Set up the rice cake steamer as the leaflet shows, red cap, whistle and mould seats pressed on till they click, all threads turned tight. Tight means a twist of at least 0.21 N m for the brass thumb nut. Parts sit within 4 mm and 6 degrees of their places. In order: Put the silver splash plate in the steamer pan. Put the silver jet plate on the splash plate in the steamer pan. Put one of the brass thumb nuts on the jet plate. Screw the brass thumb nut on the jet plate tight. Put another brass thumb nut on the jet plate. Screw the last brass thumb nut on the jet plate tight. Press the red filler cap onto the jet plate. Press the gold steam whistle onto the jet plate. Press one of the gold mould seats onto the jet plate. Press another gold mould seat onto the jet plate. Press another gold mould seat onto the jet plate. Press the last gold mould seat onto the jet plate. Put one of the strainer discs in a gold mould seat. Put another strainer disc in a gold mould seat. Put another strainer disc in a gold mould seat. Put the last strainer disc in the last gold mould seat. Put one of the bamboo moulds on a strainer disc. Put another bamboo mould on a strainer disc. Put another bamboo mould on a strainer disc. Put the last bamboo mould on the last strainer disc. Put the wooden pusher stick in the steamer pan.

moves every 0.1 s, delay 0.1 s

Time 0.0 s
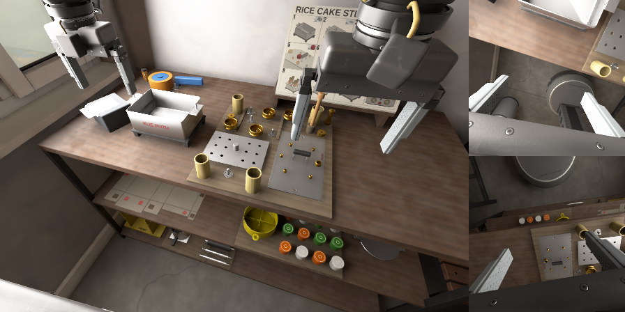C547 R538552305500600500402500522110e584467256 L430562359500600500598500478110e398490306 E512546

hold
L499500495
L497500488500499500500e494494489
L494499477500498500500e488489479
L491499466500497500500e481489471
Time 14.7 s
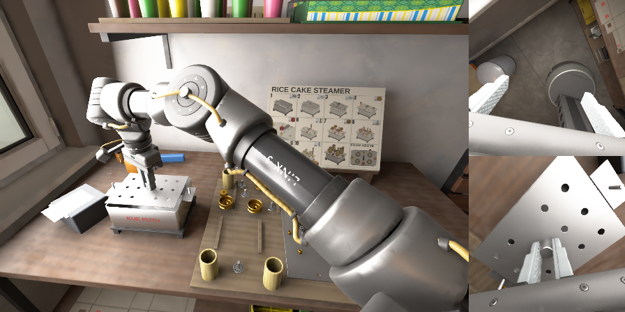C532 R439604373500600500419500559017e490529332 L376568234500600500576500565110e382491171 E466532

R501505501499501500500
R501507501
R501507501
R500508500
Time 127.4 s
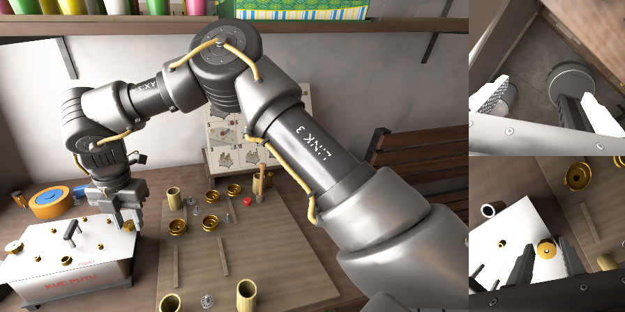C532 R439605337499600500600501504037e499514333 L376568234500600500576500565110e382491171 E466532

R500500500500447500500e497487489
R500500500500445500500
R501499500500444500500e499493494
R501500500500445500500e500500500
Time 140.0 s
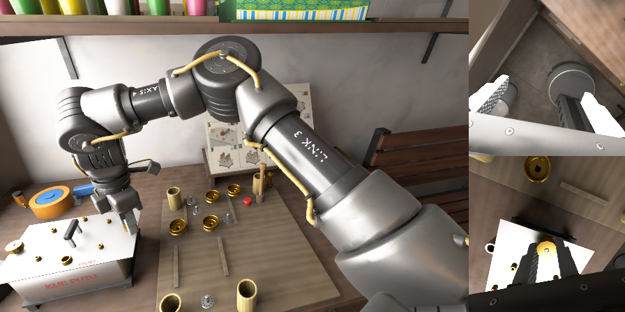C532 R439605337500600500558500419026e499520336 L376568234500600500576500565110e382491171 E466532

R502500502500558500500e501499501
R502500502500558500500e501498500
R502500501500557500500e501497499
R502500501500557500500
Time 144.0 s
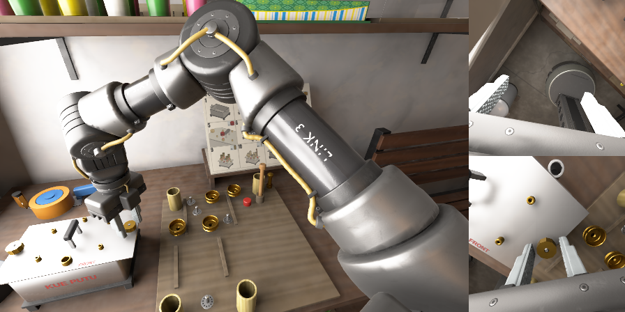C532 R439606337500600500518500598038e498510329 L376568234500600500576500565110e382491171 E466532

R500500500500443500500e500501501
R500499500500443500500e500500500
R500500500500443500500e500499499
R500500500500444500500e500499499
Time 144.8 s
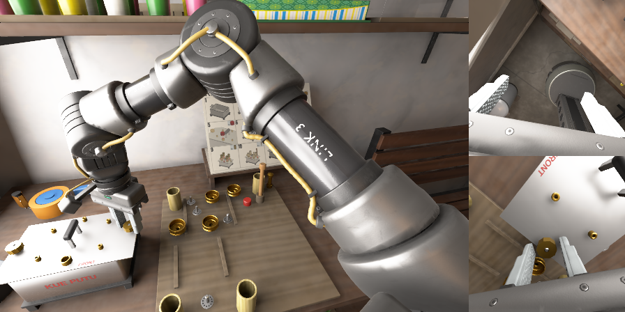C532 R439605337499600500401499515038e498509329 L376568234500600500576500565110e382491171 E466532

hold
R500500500
R500500500500500500462
hold
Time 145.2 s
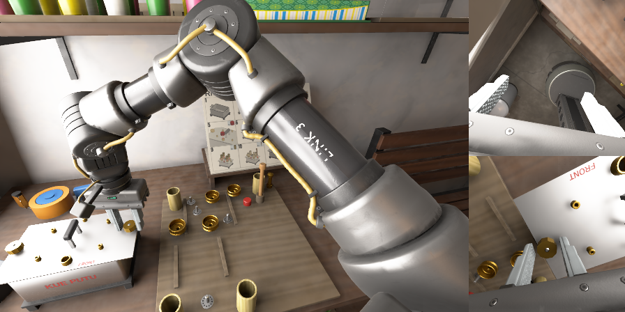C532 R439605337500600500400500495038e498509328 L376568234500600500576500565110e382491171 E466532

hold
hold
hold
hold
R501500500500505500500
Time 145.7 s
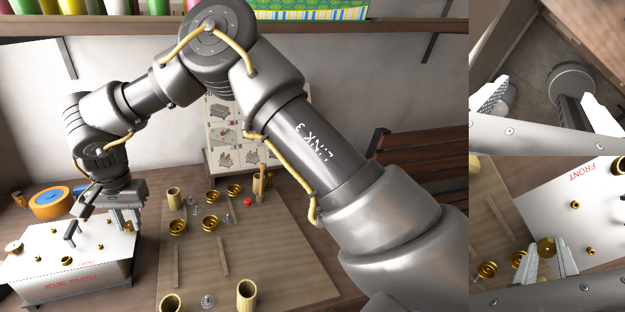C532 R439605337500600500400500495026e498509328 L376568234500600500576500565110e382491171 E466532

R501500500500525500500
R501500500500545500500
R501500500500555500500
R500500500500557500500
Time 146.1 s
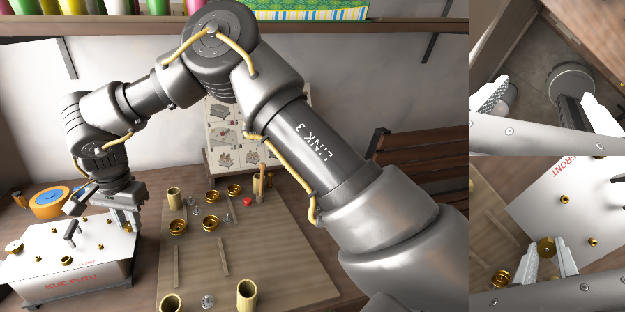C532 R439605337500600500404500527026e499511330 L376568234500600500576500565110e382491171 E466532

R500500500500556500500
R500500500499557500500
R500500500499557501500
R500500501500557501500
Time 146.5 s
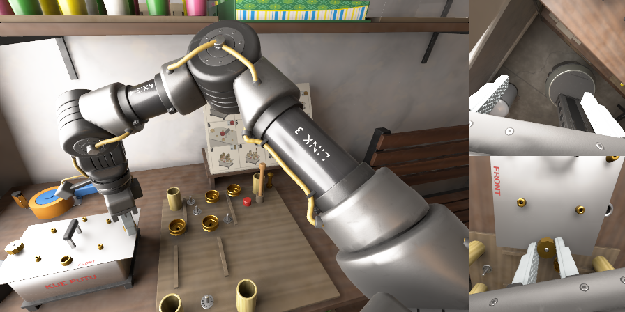C532 R439605337500600500462500592026e499517335 L376568234500600500576500565110e382491171 E466532

R500500501500557500500
R500500501500557500500e500505503
R500500501500557501500e501499500
R500500501500557501500e501498500
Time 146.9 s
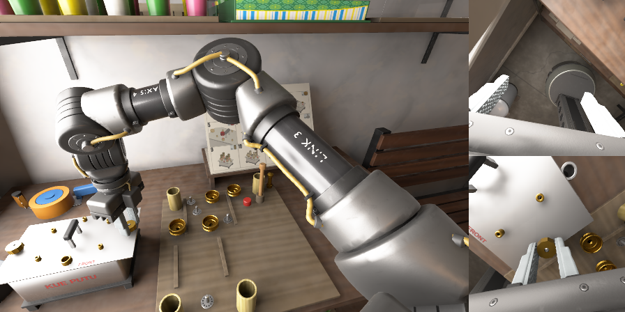C532 R439606337500600500540500592026e499520336 L376568234500600500576500565110e382491171 E466532

R500500501500557501500e501500501
R500500501499557500500e500500500
R500500501499557500500e501498499
R500500502500556501500e501500501
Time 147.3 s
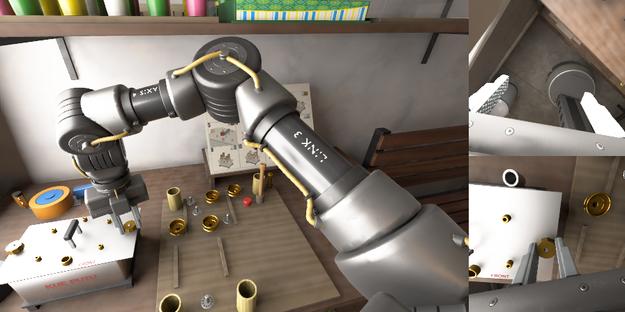C532 R439606337500600500590500543026e499520336 L376568234500600500576500565110e382491171 E466532

R500500502500557500500e501499500
R501500502500557500500
R501500502500557500500e501499500
R501500502500557500500e501498500
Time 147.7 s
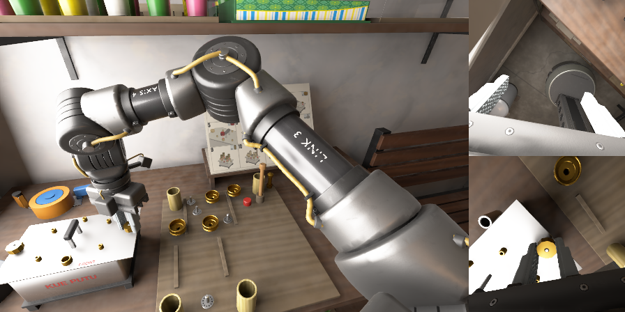C532 R439606337500600500590500456026e499520337 L376568234500600500576500565110e382491171 E466532

R502500502500557500500e501498500 L501499501
R502500502500557500500e501500501
R502500502500557500500e501500500
R502500501500557500500e501499500
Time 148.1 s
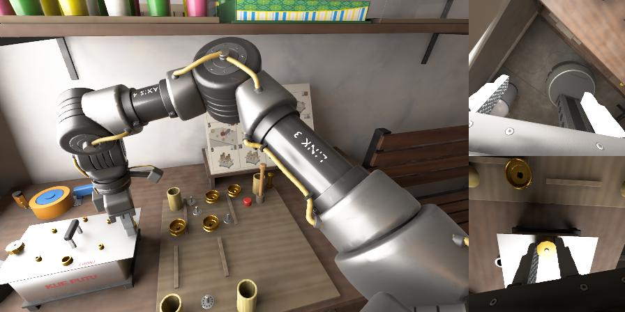C532 R439606337500600500540500408026e499520337 L376568234500600500576500565110e382491171 E466532

R502500501500557500500e501500501
R502500501500557500500e501500501
R502500501500557500500e501501501
R502500501500552500500 L501500500
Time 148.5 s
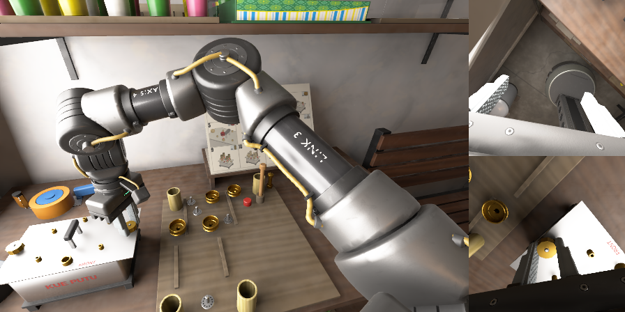C532 R439606337500600500461500408026e499520336 L376568234500600500576500565110e382491171 E466532

R501500501500532500500
R501500500500512500500
hold
hold
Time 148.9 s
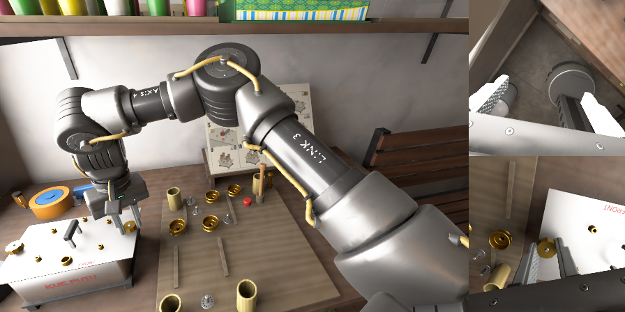C532 R439606337500600500422500437026e499522337 L376568234500600500576500565110e382491171 E466532

hold
hold
hold
R501500500500499500512
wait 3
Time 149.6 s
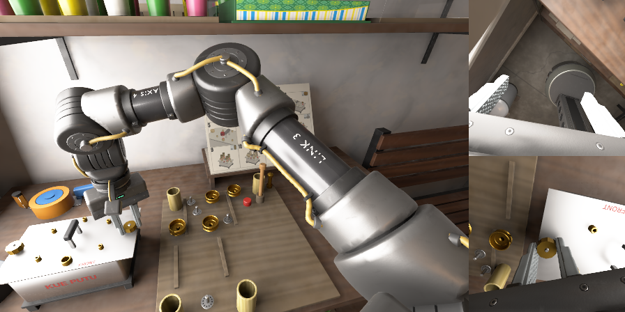C532 R439606337500600500422500437038e499522337 L376568234500600500576500565110e382491171 E466532

hold
R500500500500484500500
R500500500500462500500e501492496
R501499500500447500500
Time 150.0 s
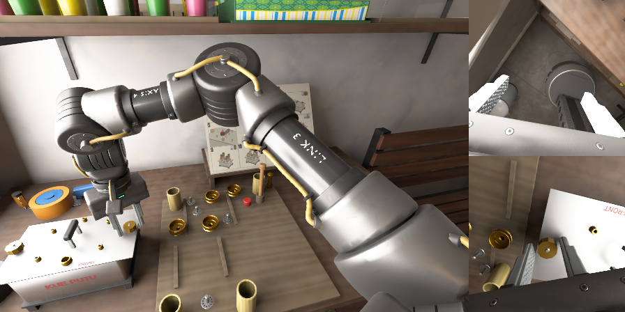C532 R439606337500600500432500426038e499521337 L376568234500600500576500565110e382491171 E466532

R500499500500443500500e501486492
R500499500500443500500
R500500500500444500500
R500500500500443500500e500487491
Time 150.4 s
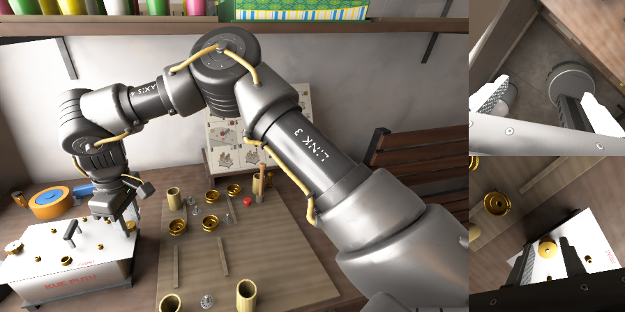C532 R439606337500600500505500400038e499516334 L376568234500600500576500565110e382491171 E466532

R500500500500442500500
R500499500501443500500
R501500500500443500500
R500500500500443500500e500494496
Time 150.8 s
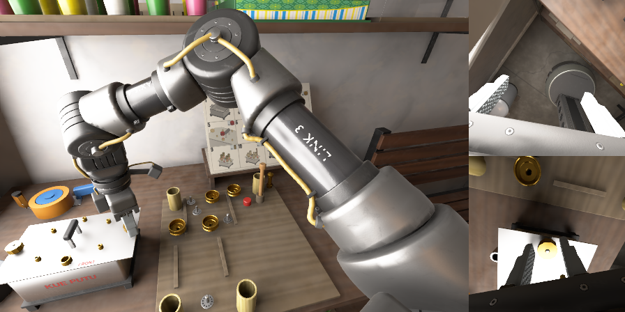C532 R439606337500600500576500435038e498511330 L376568234500600500576500565110e382491171 E466532

R500500500500443500500e501499500
R500500500500443501500e501501502
R500500500500443500500e501499500
R500499500501443500500e500500500
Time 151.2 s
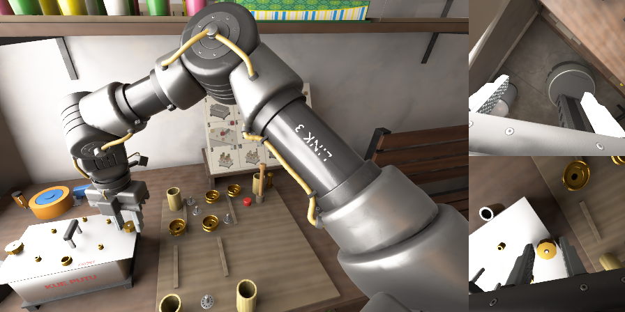C532 R439606337500600500599500511038e498511329 L376568234500600500576500565110e382491171 E466532

R500499500501444500500
R500500500500443500500e501499499
R500500500500443500500e501501502
R500500500500443500500e501501502
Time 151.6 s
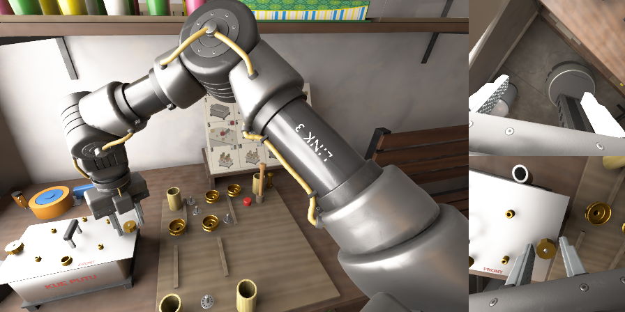C532 R439606337500600500562500579038e498510329 L376568234500600500576500565110e382491171 E466532

R500500500500443500500e500500500
R500500500500443500500e500499499
R500500500501443500500e500500500
R501499500501442500500e501500500
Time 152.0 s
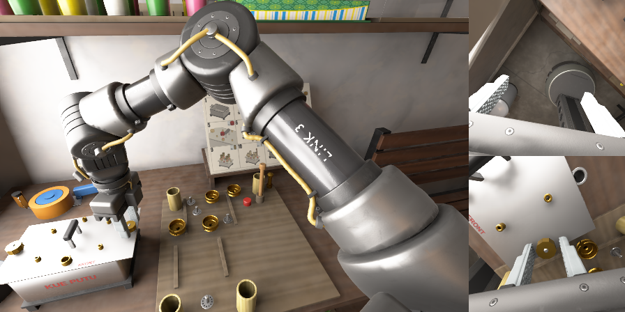C532 R439606337500600500496500600038e498510329 L376568234500600500576500565110e382491171 E466532

R501500500500443500500e501500500
R500500500500443500500e500500500
R500500500500443500500e499500500
R500500500500443500500
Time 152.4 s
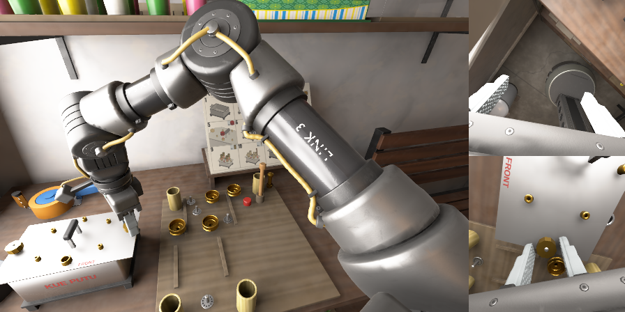C532 R439606337499600500424499566038e498510329 L376568234500600500576500565110e382491171 E466532

R500500500500443500500
R500499500500459500500
R501500500500482500500
R501500500500496500500
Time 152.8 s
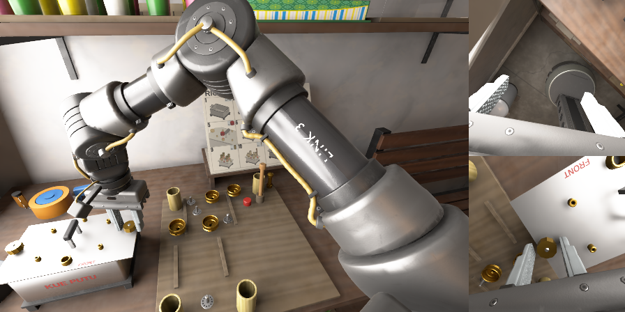C532 R439605337500600500400500495038e498508327 L376568234500600500576500565110e382491171 E466532

R501500500500500500462
hold
hold
R500500500
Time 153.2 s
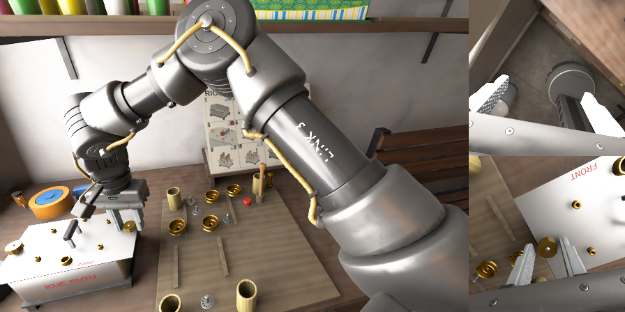C532 R439606337499600500400499494029e498508327 L376568234500600500576500565110e382491171 E466532

hold
hold
hold
R501500500500516500500
R501501500500538500500
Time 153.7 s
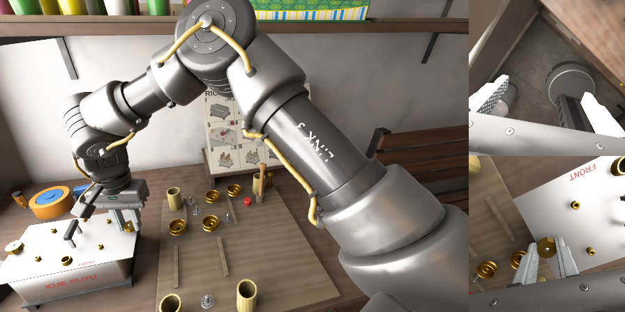C532 R439606337499600500400499502026e498508327 L376568234500600500576500565110e382491171 E466532

R501501500500553500500
R501501500500557500500
R500501500499557500500
R500501500499557500500
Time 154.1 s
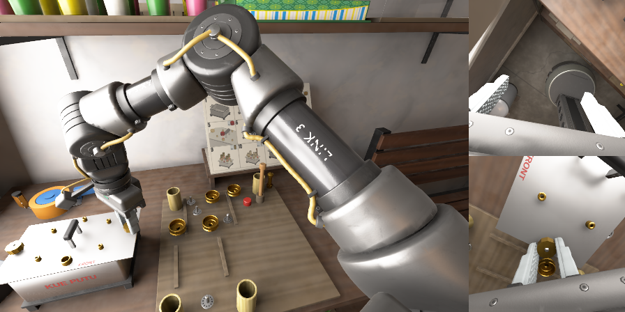C532 R439606337500600500423499563026e499511330 L376568234500600500576500565110e382491171 E466532

R500501500499557500500
R500501500500557500500
R500501501500557500500
R500501501499558500500
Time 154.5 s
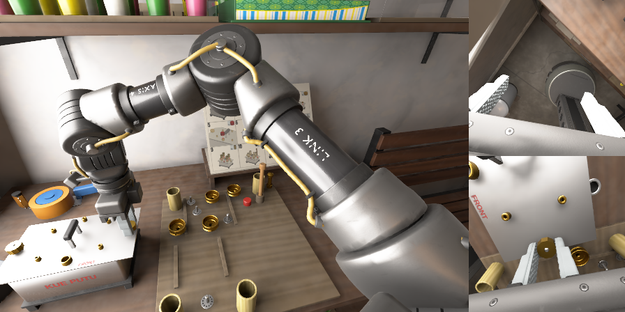C532 R439606337500600500491500600026e499516334 L376568234500600500576500565110e382491171 E466532

R500500501499557501500e501509506
R500500501500558501500e501503503 L500500500
R500500501500558500500e500500500
R500500501500557500500e500500500
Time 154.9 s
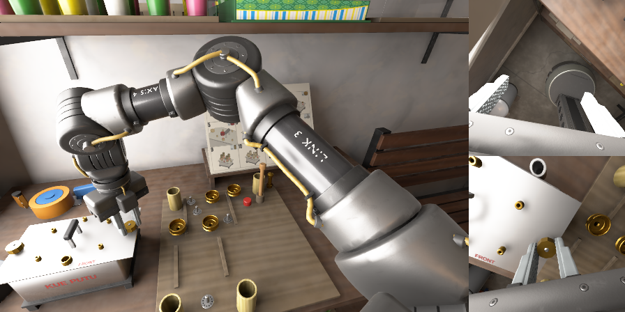C532 R439606337500600500566500575026e499520336 L376568234500600500576500565110e382491171 E466532

R500500501500557501500e501499500
R500500501500557501500e501501501
R500500502500558501500e501499500
R501500502500557501500e501500501
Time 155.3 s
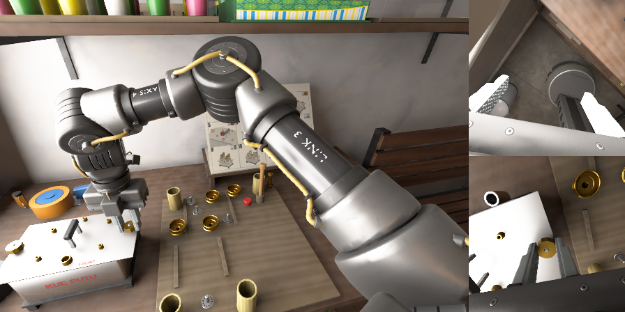C532 R439606337500600500600500494026e499520336 L376568234500600500576500565110e382491171 E466532

R501500502500557501500e501500501
R501500502500557500500e501501501
R501500502500557501500e501500501 L501499501
R502500502500557501500e502498501
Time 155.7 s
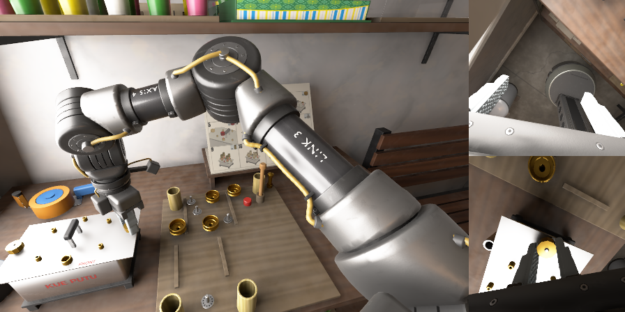C532 R439606337500600500564500423026e499520336 L376568234500600500576500565110e382491171 E466532

R502500502500557500500e501500501
R502501502500557500500e501499500
R502500501500558500500
R502500501499557500500e500500500
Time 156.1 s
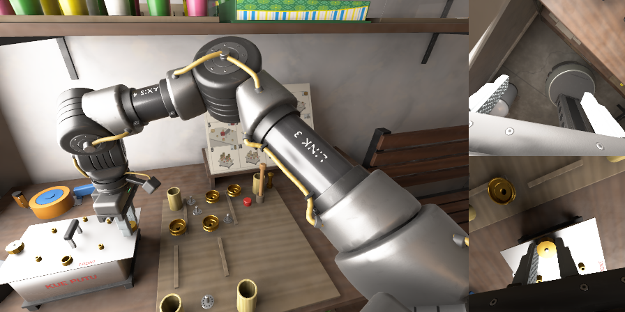C532 R439606337500600500489500401026e499520337 L376568234500600500576500565110e382491171 E466532

R502500501499557500500
R502500501500557500500e501505503
R501500501500541500500
R501500500500519500500
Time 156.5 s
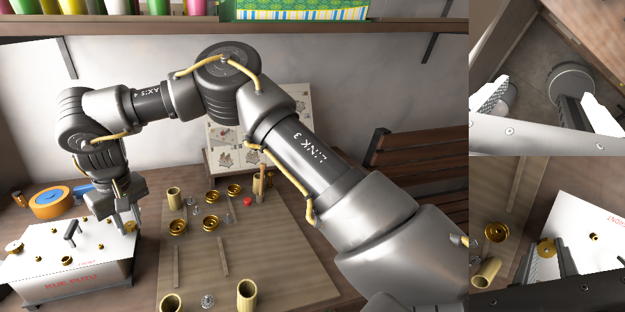C532 R439606337500600500429500430026e499522337 L376568234500600500576500565110e382491171 E466532

hold
hold
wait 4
R501500500500500500512
hold
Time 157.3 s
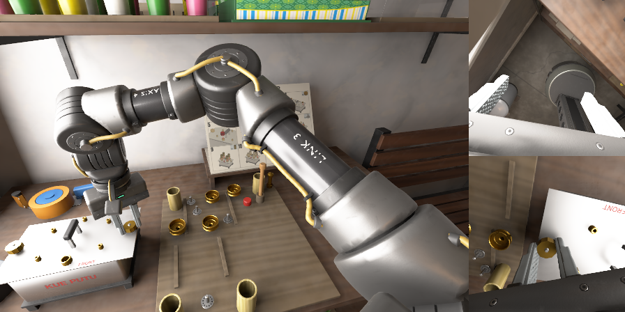C532 R439606337500600500423500437026e499522337 L376568234500600500576500565110e382491171 E466532

hold
hold
R500500500500493500500
R500500500500473500500
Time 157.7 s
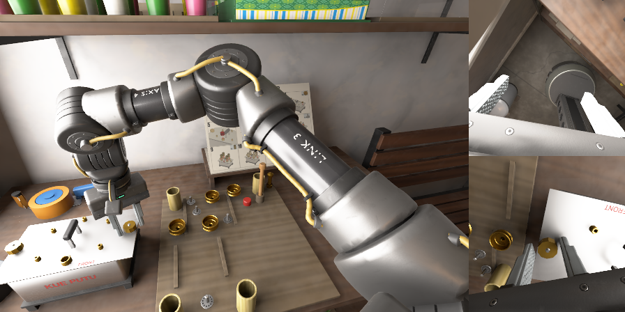C532 R439606337500600500424500435038e499522337 L376568234500600500576500565110e382491171 E466532

R500500500500454500500
R500499500500445500500e500487493
R500499500500443500500
R501500500500444500500
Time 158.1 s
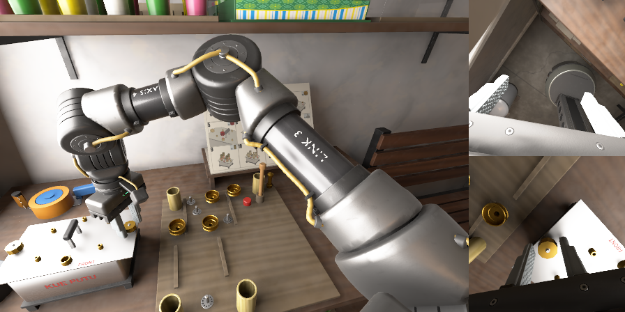C532 R439606337500600500476500403038e499520336 L376568234500600500576500565110e382491171 E466532

R500500500500444500500e499488492
R500500500500444500500
R500499500501443500500
R500500500501443500500e499487490
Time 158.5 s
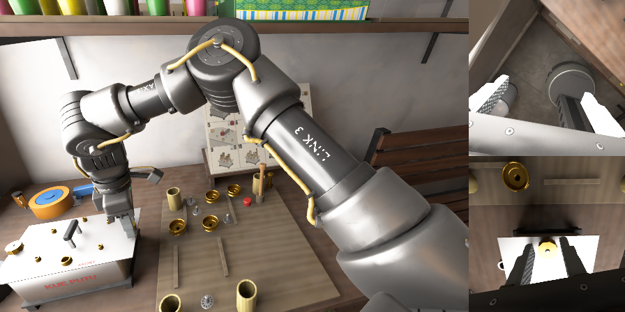C532 R439606337500600500560500420038e499514332 L376568234500600500576500565110e382491171 E466532

R500500500500443500500
R501500500500444500500e500494495
R501500500500444500500e501500500
R500499500500443500500
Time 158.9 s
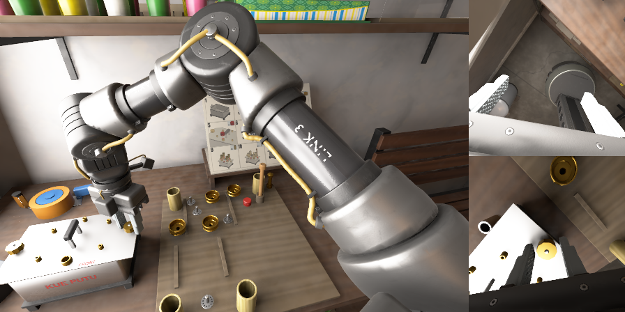C532 R439606337500600500598500478038e498511329 L376568234500600500576500565110e382491171 E466532

R500499500500444500500e500499500
R500499500501444500500e501502502
R500500500500444500500
R500500500500444500500e500500500
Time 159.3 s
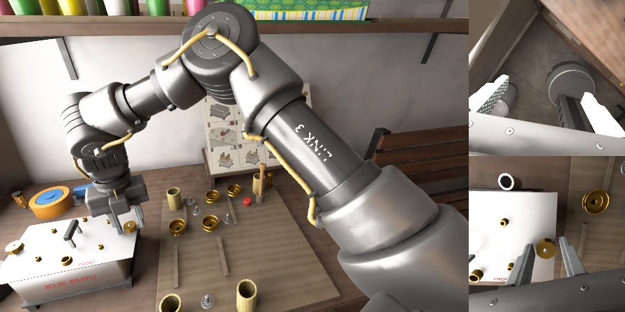C532 R439606337500600500578500563038e498510329 L376568234500600500576500565110e382491171 E466532

R500500500500444500500e501500501
R500500500500443500500e501500501
R500500500500443500500e500500500
R500500500500443500500e501500501
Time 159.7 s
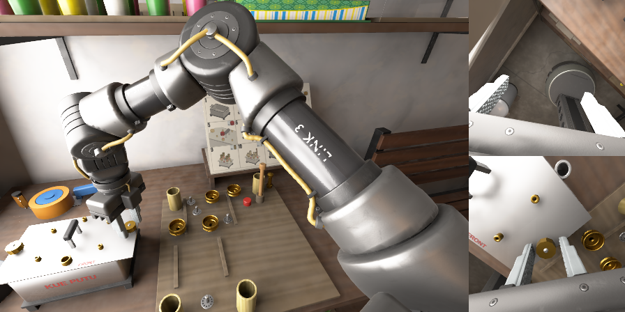C532 R439606337500600500519500598038e498511329 L376568234500600500576500565110e382491171 E466532

R500500500500451500500e501500501
R500500500500470500500
hold
hold
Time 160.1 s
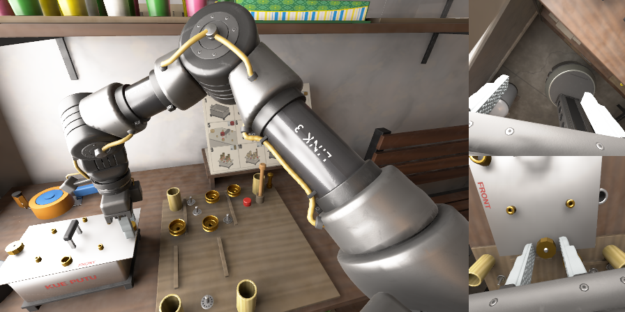C532 R439606337500600500463500593038e498511329 L376568234500600500576500565110e382491171 E466532

R500500500500501500462
hold
hold
hold
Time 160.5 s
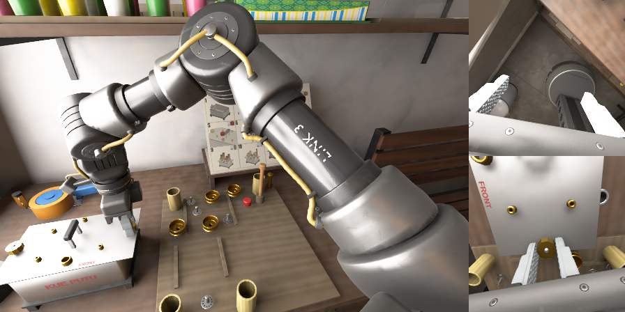C532 R439606337500600500463500593026e498511329 L376568234500600500576500565110e382491171 E466532

L500500500
hold
R500499501500506501500
R500500501500525501500
R500500501500543500500
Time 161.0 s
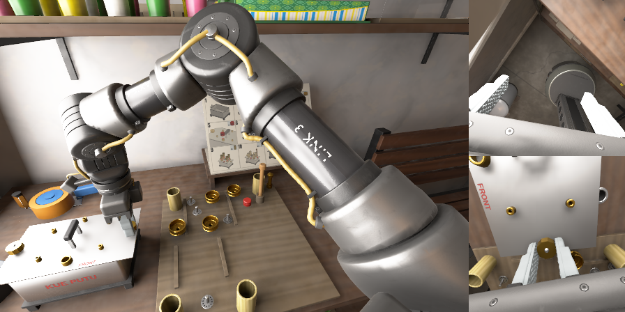C532 R439606337500600500470500595026e498511330 L376568234500600500576500565110e382491171 E466532

R500500501500552500500
R500500501500554500500
R500500501500555500500
R500500501500555500500
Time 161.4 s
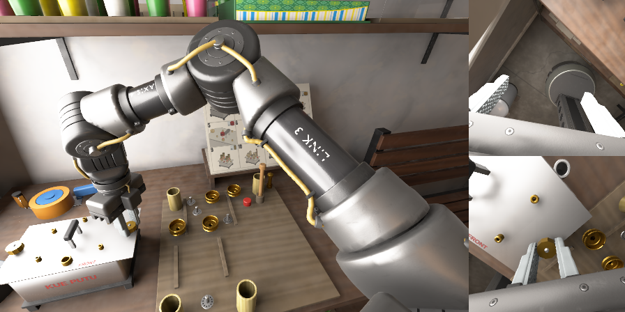C532 R439606337500600500549500587026e499517334 L376568234500600500576500565110e382491171 E466532

R500500501500554500500
R500500501500555500500
R500499501500555500500e501503502
R500499501500554500500
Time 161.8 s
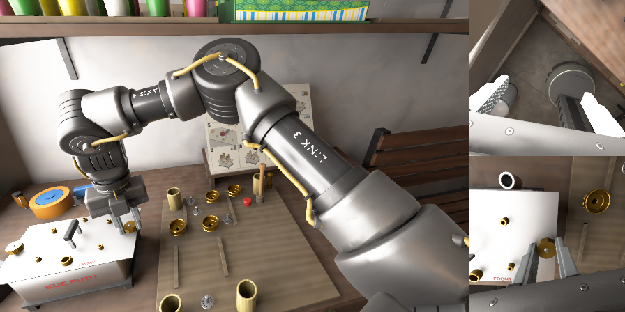C532 R439606337500600500593500538026e499520336 L376568234500600500576500565110e382491171 E466532

R501499501500554500500e501498499
R501499501500554501500e501499500
R501499501500555500500e501497499
R501499501500554500500
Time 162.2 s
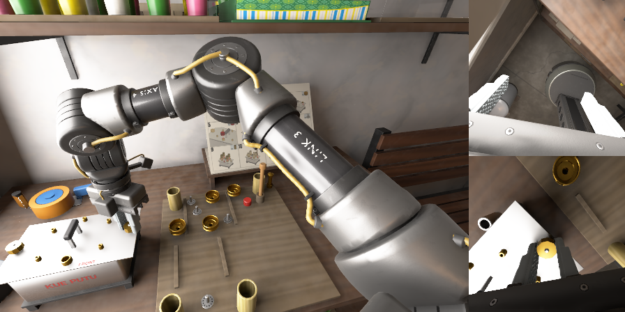C532 R439606337500600500589500455026e499520336 L376568234500600500576500565110e382491171 E466532

R501499501500554501500e501498500
R501499502500554501500e502498500
R502499502500555500500e501497499
R501499501500549500500
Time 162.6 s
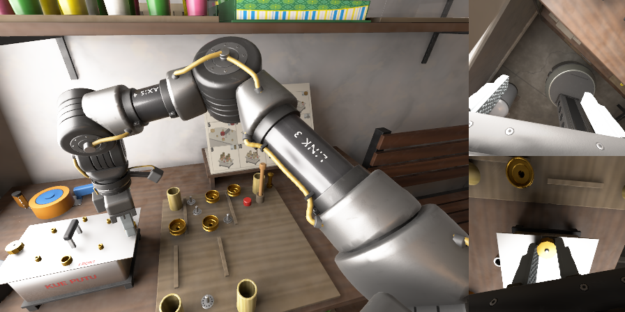C532 R439606337500600500534500406026e499520337 L376568234500600500576500565110e382491171 E466532

R501499501500530500500
R500499501500512500500
hold
hold
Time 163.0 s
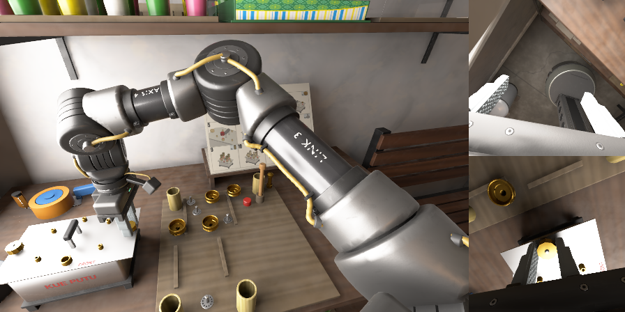C532 R439606337500600500509500400027e499521337 L376568234500600500576500565110e382491171 E466532

R500500501500516500500e500494497
R500500501500532500500
R500500501500541500500e500502501
R499500501500542501500e501499500
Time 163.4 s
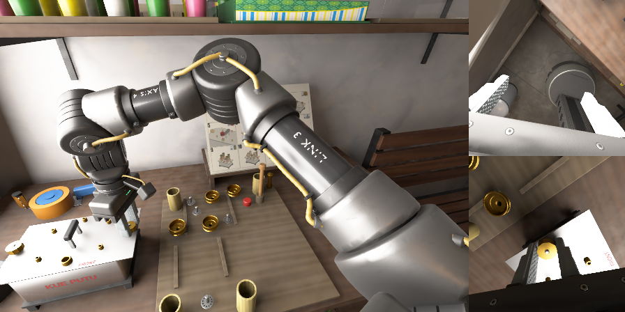C532 R439606337500600500473500404026e499521337 L376568234500600500576500565110e382491171 E466532

R500500501500541500500
R501500501500539500500
R501500501500526500500
R501500501500511500500
